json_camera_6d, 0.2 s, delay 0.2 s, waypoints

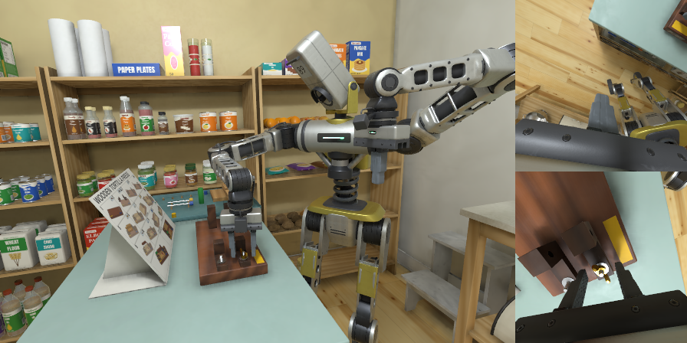R -40 227 754, 5 98 20, 100 -5 1, 46. L 278 16 617, 5 98 20, -45 -16 88, 0. Base. Camera 439, -4 -98 -20
{"right": {"position": [-0.040, 0.227, 0.754], "rotation": [-0.023, -0.196, 0.980, 0.999, -0.050, 0.013], "gripper": 0.046}, "left": {"position": [0.278, 0.016, 0.617], "rotation": [-0.893, 0.129, -0.432, -0.448, -0.159, 0.880], "gripper": 0.000}, "base": [0.000, 0.000, 0.000]}

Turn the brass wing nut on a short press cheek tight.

{"right": {"position": [-0.039, 0.227, 0.753], "rotation": [-0.008, -0.198, 0.980, 0.999, -0.045, -0.001], "gripper": 0.000}, "left": {"position": [0.277, 0.016, 0.617], "rotation": [-0.895, 0.130, -0.426, -0.443, -0.158, 0.883], "gripper": 0.000}, "base": [0.000, 0.000, -0.001]}
